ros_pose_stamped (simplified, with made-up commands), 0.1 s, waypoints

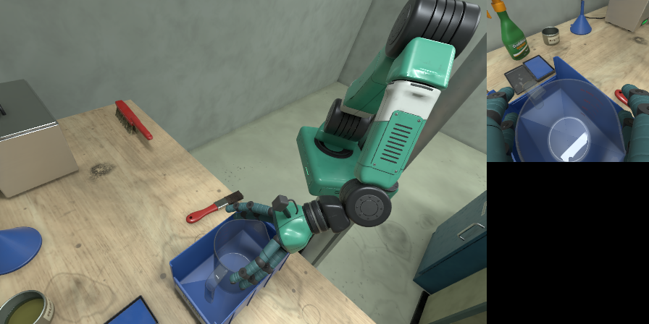R 399 418 1053, 81 8 -58, 10 -100 0, 126, tips 18 -73 147, 18 74 147, -18 74 147, -18 -74 147. Camera 458 662 1516, -11 -72 -69, -99 0 15
pose: {position: {x: 0.3991, y: 0.4183, z: 1.0534}, orientation: {x: -0.887, y: -0.044, z: -0.460, w: 0.023}}
gripper: {position: 0.1261}
thumb: {thumb_x: 0.0184, thumb_y: -0.0733, thumb_z: 0.1467}
index: {index_x: 0.0184, index_y: 0.0739, index_z: 0.1465}
middle: {middle_x: -0.0184, middle_y: 0.0743, middle_z: 0.1470}
ring: {ring_x: -0.0184, ring_y: -0.0744, ring_z: 0.1470}

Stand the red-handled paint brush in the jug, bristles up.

pose: {position: {x: 0.3992, y: 0.4182, z: 1.0534}, orientation: {x: -0.887, y: -0.044, z: -0.460, w: 0.023}}
thumb: {thumb_x: 0.0184, thumb_y: -0.0734, thumb_z: 0.1472}
index: {index_x: 0.0184, index_y: 0.0738, index_z: 0.1466}
middle: {middle_x: -0.0184, middle_y: 0.0746, middle_z: 0.1470}
ring: {ring_x: -0.0184, ring_y: -0.0760, ring_z: 0.1470}
